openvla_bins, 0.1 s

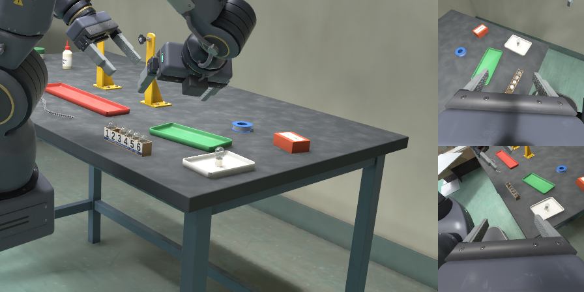R -76 -96 1091, -39 31 87, 92 9 38, 102. L -206 -176 1366, 66 75 0, -37 33 -87, 98. Camera 433, 7 -95 -30

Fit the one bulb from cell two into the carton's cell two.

123 132 133 124 123 118 227 143 135 122 130 131 138 218
